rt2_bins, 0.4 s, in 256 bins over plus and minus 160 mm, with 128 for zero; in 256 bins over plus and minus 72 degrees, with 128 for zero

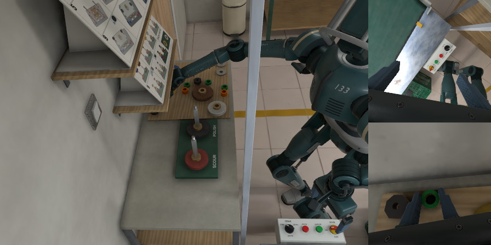R 699 -520 827, 68 -18 -71, -24 -97 1, 33. L 349 361 1012, 0 0 -100, 0 -100 0, 110. Base. Camera 781 654 1906, -13 -66 -74, -94 31 -12

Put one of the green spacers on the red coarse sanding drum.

0 125 131 136 128 128 128 255 128 128 128 128 128 128 0 128 128 128
